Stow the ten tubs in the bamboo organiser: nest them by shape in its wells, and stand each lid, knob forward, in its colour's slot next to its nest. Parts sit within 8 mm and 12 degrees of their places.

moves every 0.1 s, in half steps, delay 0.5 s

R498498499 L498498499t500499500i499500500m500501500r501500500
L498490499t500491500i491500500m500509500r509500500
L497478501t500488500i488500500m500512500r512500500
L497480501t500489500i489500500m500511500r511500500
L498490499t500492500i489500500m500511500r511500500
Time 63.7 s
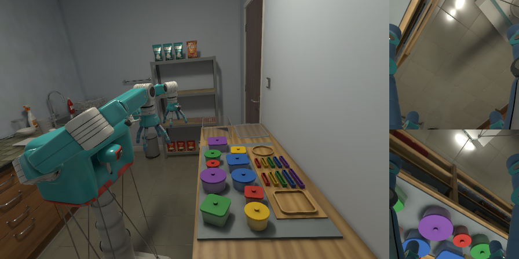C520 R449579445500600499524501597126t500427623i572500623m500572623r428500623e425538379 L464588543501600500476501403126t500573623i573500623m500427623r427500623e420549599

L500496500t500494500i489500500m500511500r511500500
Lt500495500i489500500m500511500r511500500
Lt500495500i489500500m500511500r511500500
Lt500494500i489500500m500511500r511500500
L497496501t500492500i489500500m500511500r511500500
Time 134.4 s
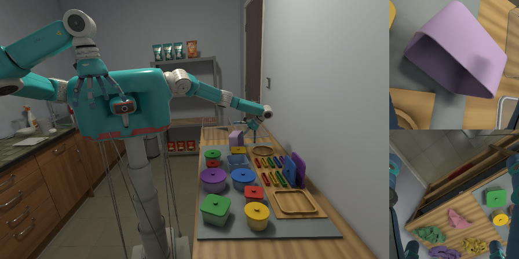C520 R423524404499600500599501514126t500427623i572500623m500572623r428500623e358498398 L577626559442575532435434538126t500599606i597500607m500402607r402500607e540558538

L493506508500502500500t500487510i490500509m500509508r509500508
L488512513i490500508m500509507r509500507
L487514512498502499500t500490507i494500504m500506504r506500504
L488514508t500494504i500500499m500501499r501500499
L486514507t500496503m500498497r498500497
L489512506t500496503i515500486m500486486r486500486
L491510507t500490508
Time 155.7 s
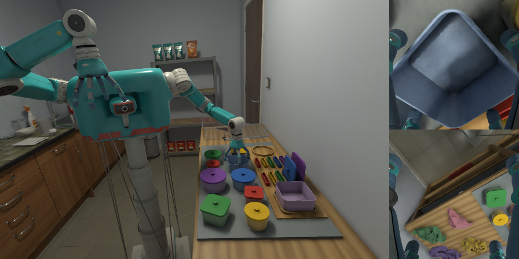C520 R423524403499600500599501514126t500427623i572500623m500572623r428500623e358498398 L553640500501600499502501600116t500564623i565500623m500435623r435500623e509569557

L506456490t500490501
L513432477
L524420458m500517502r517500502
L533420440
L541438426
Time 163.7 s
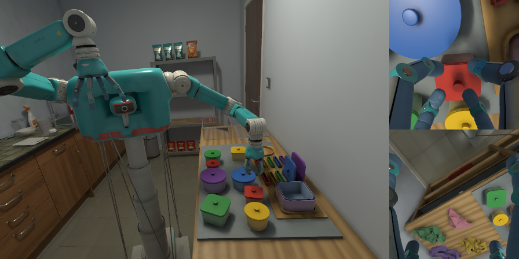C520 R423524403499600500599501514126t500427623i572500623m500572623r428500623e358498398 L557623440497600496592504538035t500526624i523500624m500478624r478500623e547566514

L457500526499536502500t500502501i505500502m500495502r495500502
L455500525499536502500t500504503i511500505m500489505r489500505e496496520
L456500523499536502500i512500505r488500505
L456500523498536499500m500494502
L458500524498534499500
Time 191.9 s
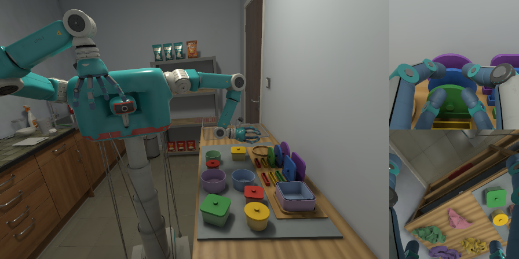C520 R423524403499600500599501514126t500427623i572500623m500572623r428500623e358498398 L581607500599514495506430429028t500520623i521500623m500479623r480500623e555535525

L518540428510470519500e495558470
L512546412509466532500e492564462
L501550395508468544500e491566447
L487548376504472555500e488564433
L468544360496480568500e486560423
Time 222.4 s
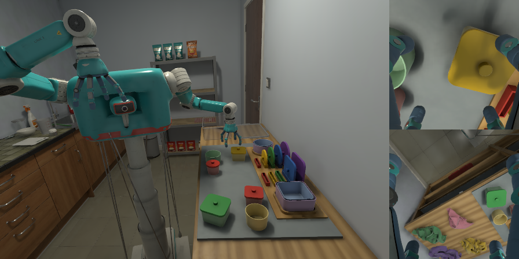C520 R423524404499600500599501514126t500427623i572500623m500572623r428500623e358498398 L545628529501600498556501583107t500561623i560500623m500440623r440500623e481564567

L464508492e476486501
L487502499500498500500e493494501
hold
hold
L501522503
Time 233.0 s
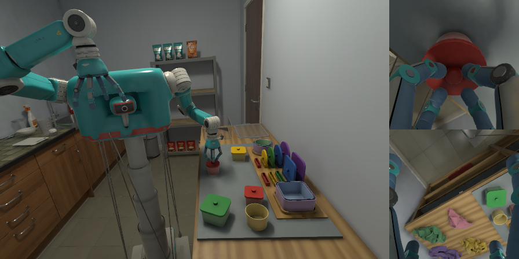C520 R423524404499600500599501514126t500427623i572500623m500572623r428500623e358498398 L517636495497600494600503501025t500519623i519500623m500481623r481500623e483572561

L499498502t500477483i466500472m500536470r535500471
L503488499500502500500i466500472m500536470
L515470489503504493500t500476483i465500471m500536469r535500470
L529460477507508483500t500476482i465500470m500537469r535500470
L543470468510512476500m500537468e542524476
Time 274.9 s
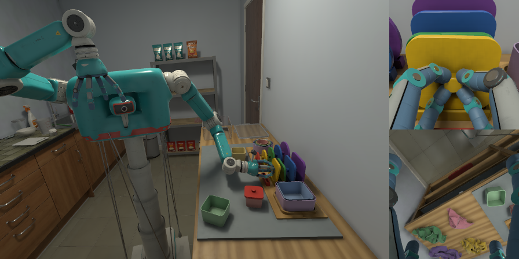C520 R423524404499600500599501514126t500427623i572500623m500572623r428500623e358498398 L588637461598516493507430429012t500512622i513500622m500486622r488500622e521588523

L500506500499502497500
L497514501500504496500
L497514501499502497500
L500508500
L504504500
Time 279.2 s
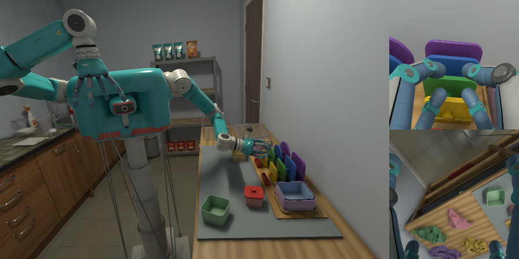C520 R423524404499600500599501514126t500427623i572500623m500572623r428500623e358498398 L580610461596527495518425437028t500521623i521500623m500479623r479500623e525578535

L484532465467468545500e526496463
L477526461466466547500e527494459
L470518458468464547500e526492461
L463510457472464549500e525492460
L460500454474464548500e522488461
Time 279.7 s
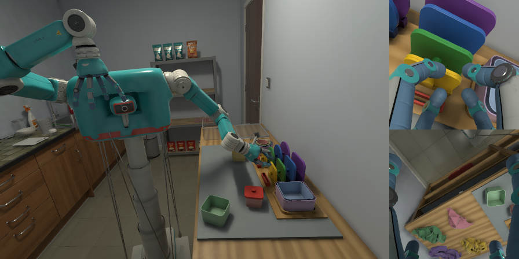C520 R423524403499600500599501514126t500427623i572500623m500572623r428500623e358498398 L580621455582557501554423467028t500521623i521500623m500479623r479500623e530579527

L457494452478464545500e521488463
L457486457481468542500e520488467
L459482462484472539500e516490472
L461476463488474536500e515488474
L466474467490478530500e512490475
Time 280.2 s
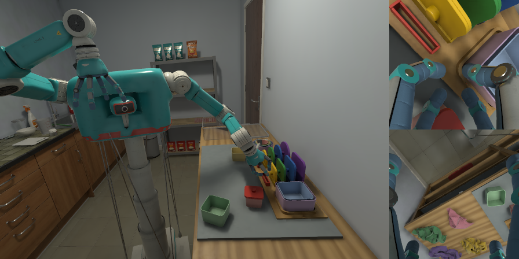C520 R423524403499600500599501514126t500427623i572500623m500572623r428500623e358498398 L570628442544590500589456515028t500521623i521500623m500479623r479500623e539576514

L471476475494482526500e509492482
L479480483496486520500e508494486
L486486488497492514500e506496491
L491492494497496507500
L498496499
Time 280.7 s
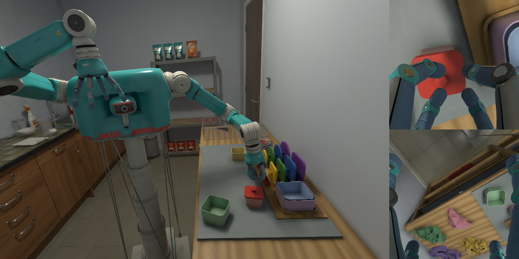C520 R423524403499600500599501514126t500427623i572500623m500572623r428500623e358498398 L560624431513599495591490541028t500521623i521500623m500479623r479500623e542574507

hold
hold
L500526500
L500554500
L500562500500502500500
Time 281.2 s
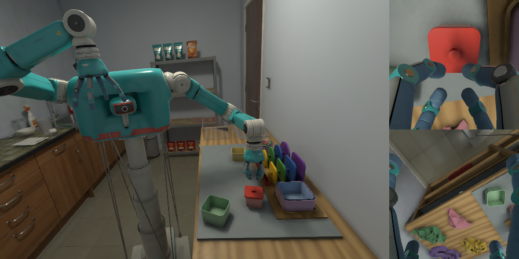C520 R423524403499600500599501514126t500427623i572500623m500572623r428500623e358498398 L555620427500600492587504549028t500521623i521500623m500479623r479500623e544572504

L500558500t500496500i496500500m500504500r505500500
L500546500t500490500i490500500m500505500
L500530500498500499500t500495500i495500500m500505500r506500500
L501514503t500495500i495500500m500505500r506500500
Lt500499500i499500500m500501500r506500500
Lt500494497i491500496m500509495r509500495
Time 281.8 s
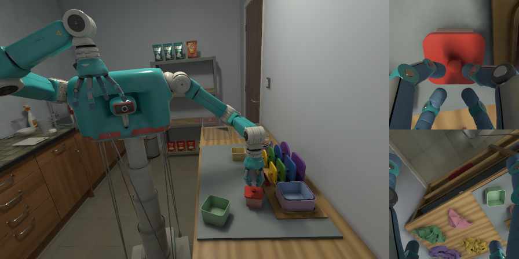C520 R423524403499600500599501514126t500427623i572500623m500572623r428500623e358498398 L555630427500600492587504549028t500521623i521500623m500479623r479500623e542575503

L499500502t500484490i476500485m500525484r524500484
L499494502t500476483i466500473m500535473r534500472
L501484503501502498500t500476483i467500473m500534473r534500472
L505470509505506493500t500475482i465500471m500535471r535500471
L507462516510512487500t500475481i465500470m500536470r535500470
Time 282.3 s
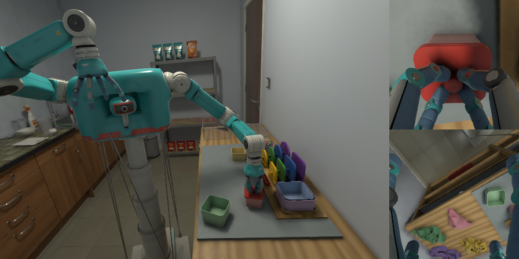C520 R423524404499600500599501514126t500427623i572500623m500572623r428500623e358498398 L555637427500600491587504549017t500514623i515500623m500483624r485500624e540577503

L509468521514518482500
L513480522515520478500t500478483m500538469
L514486523518522477500t500481486m500540467
L514488525519522475500t500486490i468499472m500543464r532499472
L514488525517522474500t500492495i468499472m500545463r531499472
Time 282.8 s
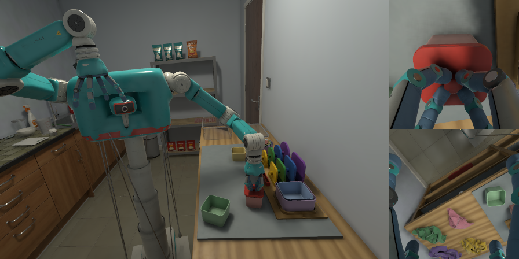C520 R423524403499600500599501514126t500427623i572500623m500572623r428500623e358498398 L556634427502600493588501547013t500511622i513500622m500485622r487500622e541576503

L514488525516522476500t500493496i469498472r531498473
L514492525518522477500t500494496i470497473r530497473
L512494524518522477500t500495497i471497475m500544465r529496476
L512496524518522477500t500496498i472496477m500543466r528496477e503494503
L514500525516522476500t500497499i473495478m500543467r527495478
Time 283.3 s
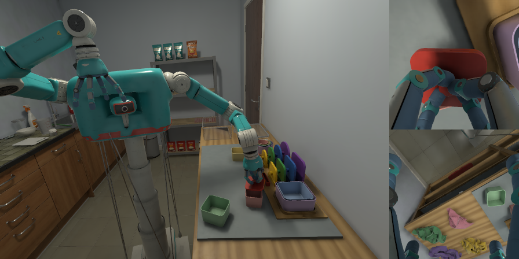C520 R423524403499600500599501514126t500427623i572500623m500572623r428500623e358498398 L560629434525596507593474526009t500500616i509500621m500477625r490500621e547569503

L513502527516520476500t500498499i473494478m500542467r526494478
L514500525516520476500t500499500i474494479m500542468r526494479
L514500525518522477500t500501501i475493480m500541469r525493480
L514502525518522477500t500502502i475493480r524493481
L514502525518522477500t500503503i476492481m500540470r524492482
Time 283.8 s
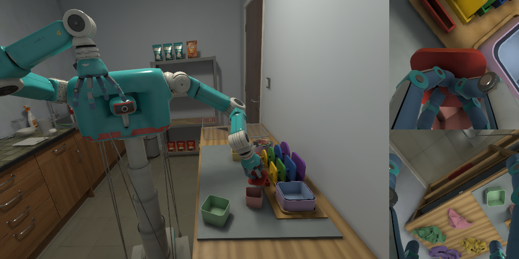C520 R423524403499600500599501514126t500427623i572500623m500572623r428500623e358498398 L564628440546587514588453502010t500501616i509500621m500478625r490500621e549566504

L514502525516522476500t500493494m500537475
L513504527516522476500i476500482m500537476r523500482
L513504527516522476500t500493495i477500483m500536477r523500483
L514502525518522477500t500493495i476500482m500537476r524500482
L514504525518522477500t500492494i474500480m500539474r526500480
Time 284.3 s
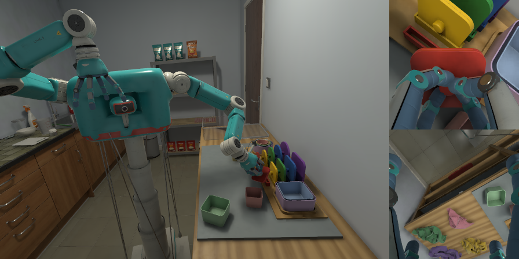C520 R423524403499600500599501514126t500427623i572500623m500572623r428500623e358498398 L568628447568572515573436477010t500501617i509500621m500478625r490500621e550564505

L516504526516520476500
L515504528516522476500
L513504527516522476500
L514508525515522478500
L511518522514518482500
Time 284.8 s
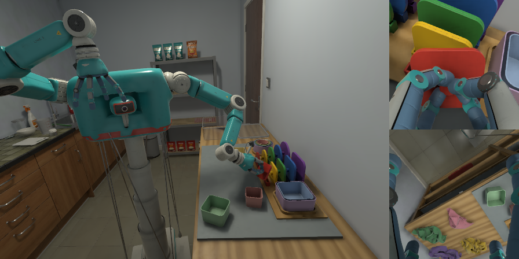C520 R423524403499600500599501514126t500427623i572500623m500572623r428500623e358498398 L573629454585552509550428452009t500501616i509500621m500478625r490500621e550563506

L508526518512514486500
L505516509506508491500
L501504503
L499498502500500500500
L499498502
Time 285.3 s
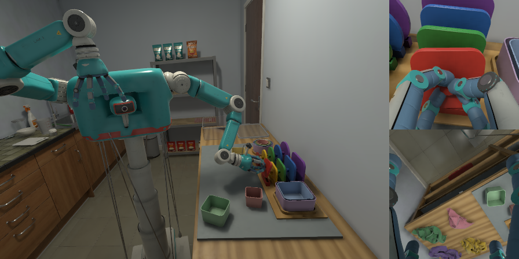C520 R423524403499600500599501514126t500427623i572500623m500572623r428500623e358498398 L577631460595531497521428434009t500501616i509500621m500478625r490500621e550563508

L500498500
L498498495501498498500
L496498490499496497500
L497502492
L499506497
L500508500
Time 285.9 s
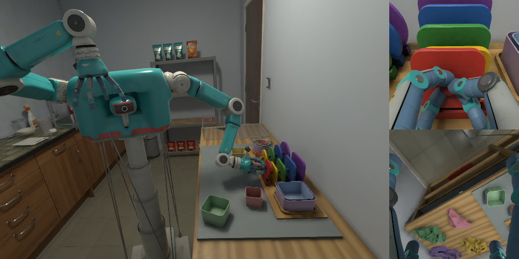C520 R423524403499600500599501514126t500427623i572500623m500572623r428500623e358498398 L578635462597524492511431429009t500501616i509500621m500478625r490500621e548566508

L499506502
L502502501
L506502500
L504504501501500498500
L497508501500500496500r525500480
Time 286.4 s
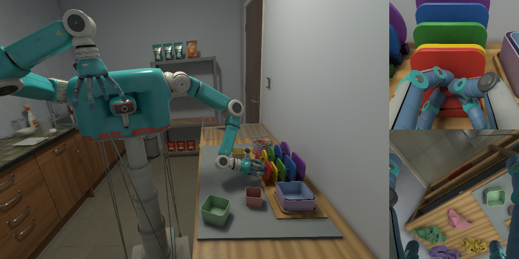C520 R423524403499600500599501514126t500427623i572500623m500572623r428500623e358498398 L578636460597523494512431429009t500501616i509500621m500478625r490500621e547568506

L491516501499500491500
L486522503499500487500i474500479m500538474
L486530503499500487500
L493520501498500488500t500499500i474500479m500537475r525500481
L493508501499500493500t500502502i475500480m500536476r524500482
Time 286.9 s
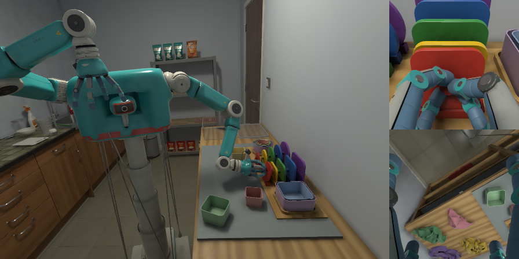C520 R423524403499600500599501514126t500427623i572500623m500572623r428500623e358498398 L579637460597522494511431429009t500500616i509500621m500478625r490500621e546569506

Lt500504503i476500482m500535478r522500484
Lt500516511i501500502m500512498r499500503
Lt500515510m500515497
Lm500517496r498500503
Lt500509505m500518494
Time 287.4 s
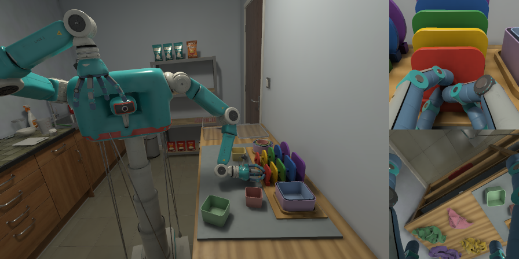C520 R424524403499600500599501514126t500427623i572500623m500572623r428500623e358498398 L577642461599511493503429430001t500493611i510500622m500479625r490500621e540577503

Lt500507503m500515494r501500500
L502498501t500505501m500512495
Lt500505501i499500500r501500499
Lm500502499r501500499
Lt500500501i499500499m500494502
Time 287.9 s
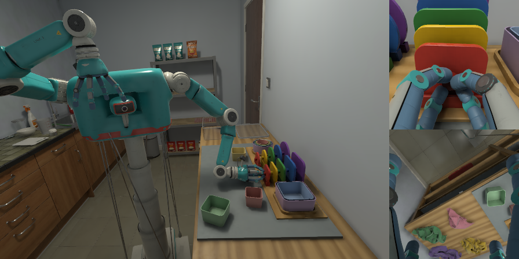C520 R423524403499600500599501514126t500427623i572500623m500572623r428500623e358498398 L576642461599510494502429430009t500506620i512500624m500484626r488500624e540578503

Lt500498500m500492502
Lt500501500i502500499m500490502r498500499
Lt500509500i511500500m500485502r490500500
Li511500500m500487501r490500500
Li508500500m500491501
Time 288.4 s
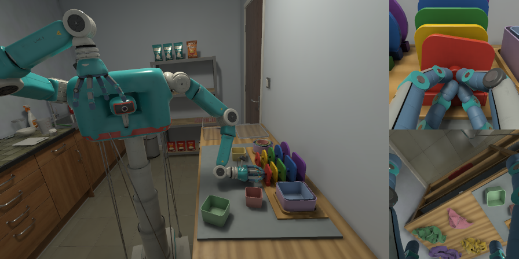C520 R423524403499600500599501514126t500427623i572500623m500572623r428500623e358498398 L575642461599510494503429430001t500513623i511500624m500498620r489500624e539578503

Lm500496500
hold
hold
L499500504
L498502506
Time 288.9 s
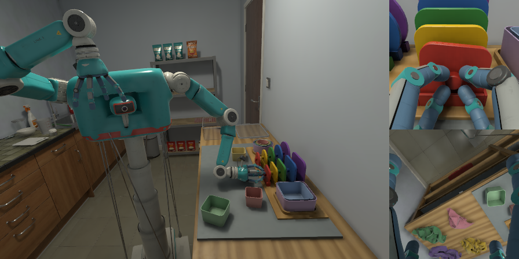C520 R423524403499600500599501514126t500427623i572500623m500572623r428500623e358498398 L576642461599510494502429430022t500518623i518500623m500483623r483500623e539578503

L498504506
L496504505
L485498505
L472492506
L477492504
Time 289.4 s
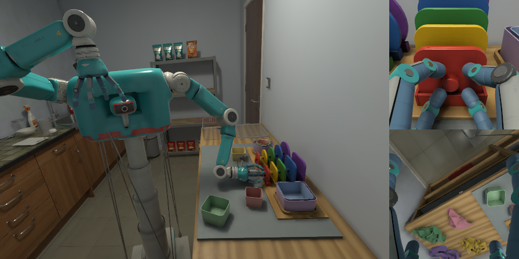C520 R423524403499600500599501514126t500427623i572500623m500572623r428500623e358498398 L576643461599510494502429430029t500521623i521500623m500479623r479500623e539578503

L490496503
L497498501
hold
hold
hold
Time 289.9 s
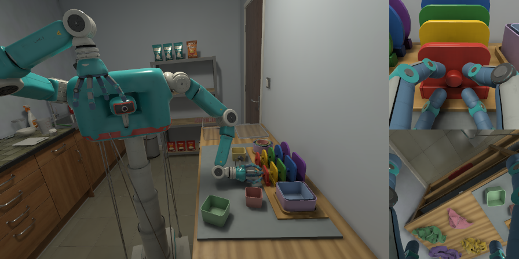C520 R423524403499600500599501514126t500427623i572500623m500572623r428500623e358498398 L572643462599510494502429430029t500521623i521500623m500479623r479500623e538579504

L500474496499500502500t500507500i507500500m500494500r493500500
L497448486500498506500t500515500i515500500m500485500r485500500
L493438463500496517500t500522500i522500500m500478500r478500500
L489438442498496527500t500526500i526500500m500473500r473500500
L485444431496496531500t500526500i528500500m500472500r472500500
L481454430496494531500
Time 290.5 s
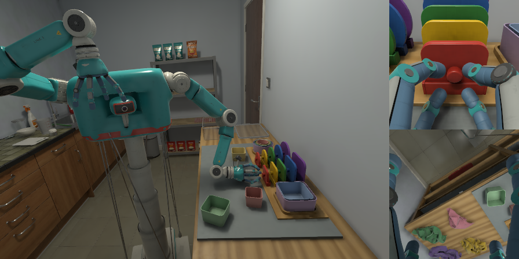C520 R423524403499600500599501514126t500427623i572500623m500572623r428500623e358498398 L571642462599510494503429430029t500521623i521500623m500479623r479500623e538579504

L479472435496492531500
L476484436495494533500r496500499
L472490441495494533500
L470494445495494533500
L465496447495494533500
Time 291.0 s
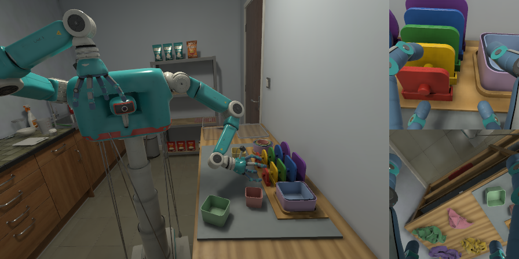C520 R423524403499600500599501514126t500427623i572500623m500572623r428500623e358498398 L568627449595531496520430432095t500555624i553500624m500447624r447500624e547569502

L464496451496494531500
L461496456496494531500
L458498459495494533500
L455500462495494533500
L453502468495494533500
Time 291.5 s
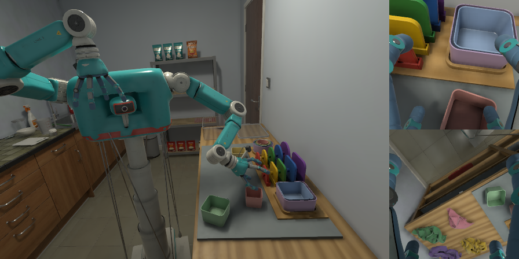C520 R423524403499600500599501514126t500427623i572500623m500572623r428500623e358498398 L560625432581558500545438436107t500560624i561500623m500440623r440500623e547568494

L451502472496494531500
L448502475496494531500
L442504477495494533500
L442504479495494533500
L438506484495494533500
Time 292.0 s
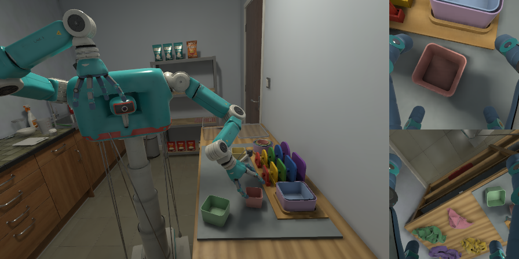C520 R423524403499600500599501514126t500427623i572500623m500572623r428500623e358498398 L547625420560580501565453441107t500560624i561500623m500440623r440500623e545572486

L435506489495494533500
L434506493496494531500
L431508494496496531500e471528501
L439512497498496527500
L452512500498496521500
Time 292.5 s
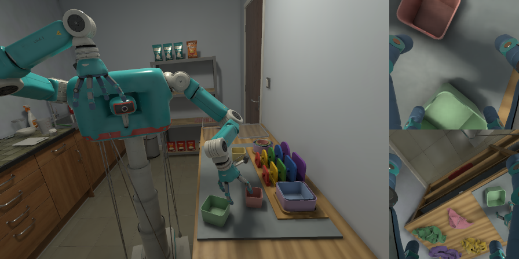C520 R423524403499600500599501514126t500427623i572500623m500572623r428500623e358498398 L529628413529596500581475447107t500560624i561500623m500440623r440500623e539577481

L473506502497498512500
hold
hold
hold
L500520500
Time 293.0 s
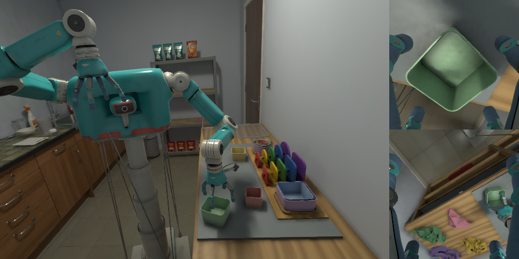C520 R423524403499600500599501514126t500427623i572500623m500572623r428500623e358498398 L513631411505600499587495451107t500560624i561500623m500440623r440500623e533582481

L499542497
L498538499499500502500
L500524500t500495500i496500500m500503500r504500500
L499512502t500487500i489500500m500511500r512500500
L499504502i488500500m500511500r512500500
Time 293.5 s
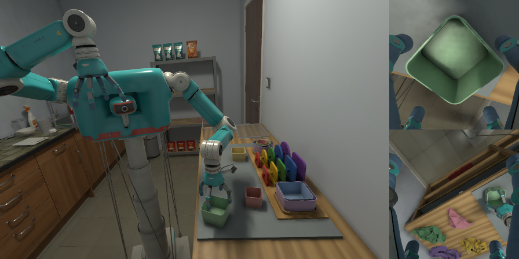C520 R423524403499600500599501514126t500427623i572500623m500572623r428500623e358498398 L511632411502600498587498451107t500560624i561500623m500440623r440500623e532584482

Lt500499500i499500500m500501500r501500500
Lt500499500i494500501m500507501r506500501
L499492502t500494501i486500501m500515501r514500501
L504482501t500490500i482500500m500518500r518500500
L516462502500498500500
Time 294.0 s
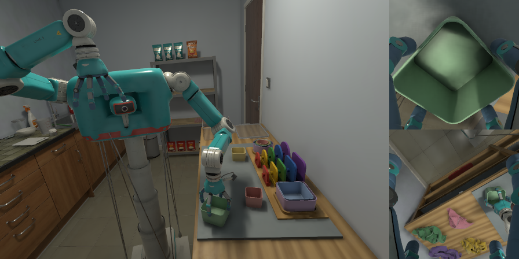C520 R423524403499600500599501514126t500427623i572500623m500572623r428500623e358498398 L511640411501600498587498451096t500553624i555500623m500444623r446500623e530585482

L535444505500494500500m500516500r516500500
L559438509500490500500e528478511
L577442512500488500500
L584448512500488500500
L588454512500488500500
L592466511500486500500
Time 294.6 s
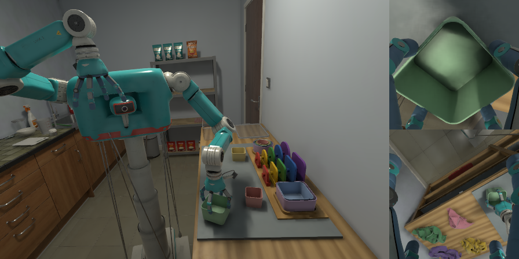C520 R423524403499600500599501514126t500427623i572500623m500572623r428500623e358498398 L512636411501600498588498452095t500554624i555500624m500445624r446500624e532584482

L597476511501486498500
L598484514503486499500e520476510
L598486514502484501500e515480506
L599488512500484500500
L599488512499486497500
